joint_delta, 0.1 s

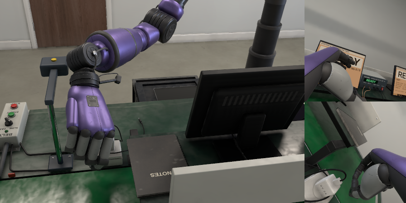R joints 34 37 27 53 -132 60 108, 827 -988 69, 26 -26 -93, 93 31 17, 0, tips 30 72 193, 33 93 196, 11 76 117, -17 71 105, -37 71 95. L joints -1 18 -18 132 22 -35 53, 659 75 313, 39 -83 -39, -88 -23 -41, 168, tips 26 18 216, 37 -182 218, 7 -183 219, -22 -184 213, -49 -181 180. Torso joints 525. Camera 1531 -939 780, -81 16 -56, 17 98 3

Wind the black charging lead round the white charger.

R529529479490540572451500t499494502i499506502m500500495r500501495l500501496 L500500500500501500500500
